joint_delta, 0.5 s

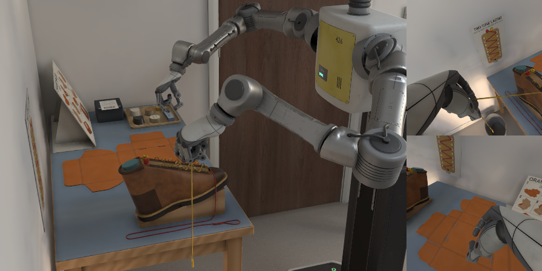R joints 24 85 -41 116 74 -42 48, 559 -407 200, -16 36 -92, 99 1 -17, 4, tips 17 36 122, 18 66 124, 7 47 80, -11 43 71. L joints 43 61 -36 120 52 -76 64, 653 256 323, 0 -22 -98, -100 -1 0, 0, tips 19 -47 122, 20 -58 123, 7 -48 68, -11 -46 60. Torso joints 831. Base. Camera 941 1406 935, -24 -88 -41, -96 27 -2

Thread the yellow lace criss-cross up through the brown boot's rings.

R500500500500499500501501t500501500i500500499m500500500r500500500 L514587560474611497417500t501491496i502510495m500501501r500500501 B500500500
